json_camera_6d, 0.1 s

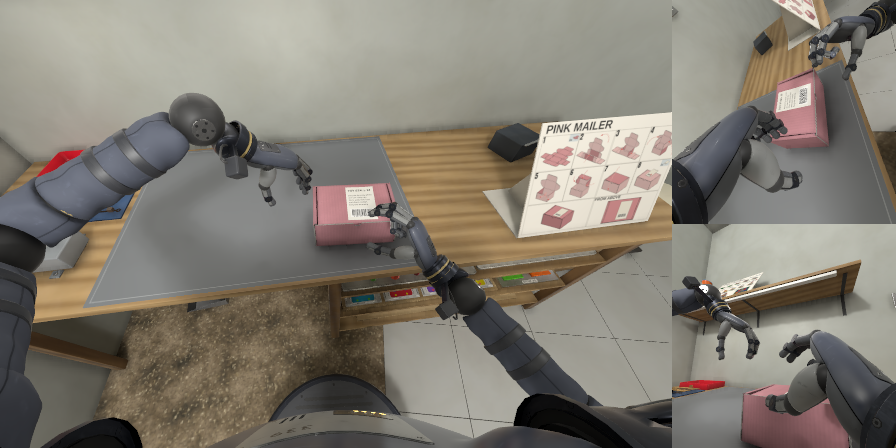R 83 13 541, -87 -18 45, 4 -96 -29, 60, tips 15 9 125, 23 84 125, 6 84 125, -10 40 66, -21 39 60. L -105 -65 546, 1 62 79, -86 40 -31, 61, tips 15 -9 124, 21 -85 125, 4 -85 125, -12 -85 121, -28 -87 109. Base. Head -3 52. Camera 577, 0 -62 -78
{"right": {"position": [0.083, 0.013, 0.541], "rotation": [-0.483, 0.237, -0.843, 0.041, -0.956, -0.292], "gripper": 0.060, "thumb": [0.015, 0.009, 0.125], "index": [0.023, 0.084, 0.125], "middle": [0.006, 0.084, 0.125], "ring": [-0.010, 0.040, 0.066], "little": [-0.021, 0.039, 0.060]}, "left": {"position": [-0.105, -0.065, 0.546], "rotation": [0.504, 0.679, -0.534, -0.864, 0.400, -0.307], "gripper": 0.061, "thumb": [0.015, -0.009, 0.124], "index": [0.021, -0.085, 0.125], "middle": [0.004, -0.085, 0.125], "ring": [-0.012, -0.085, 0.121], "little": [-0.028, -0.087, 0.109]}, "base": [0.000, 0.000, 0.000], "head": [-0.045, 0.901]}

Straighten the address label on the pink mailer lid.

{"right": {"position": [0.085, 0.013, 0.542], "rotation": [-0.482, 0.235, -0.844, 0.043, -0.956, -0.291], "gripper": 0.059, "thumb": [0.015, 0.010, 0.125], "index": [0.023, 0.084, 0.126], "middle": [0.006, 0.084, 0.125], "ring": [-0.010, 0.041, 0.066], "little": [-0.021, 0.039, 0.059]}, "left": {"position": [-0.104, -0.065, 0.548], "rotation": [0.503, 0.678, -0.536, -0.864, 0.392, -0.315], "gripper": 0.061, "thumb": [0.015, -0.009, 0.124], "index": [0.021, -0.085, 0.125], "middle": [0.004, -0.085, 0.125], "ring": [-0.012, -0.085, 0.121], "little": [-0.028, -0.087, 0.109]}, "base": [0.000, 0.000, 0.000], "head": [-0.045, 0.900]}
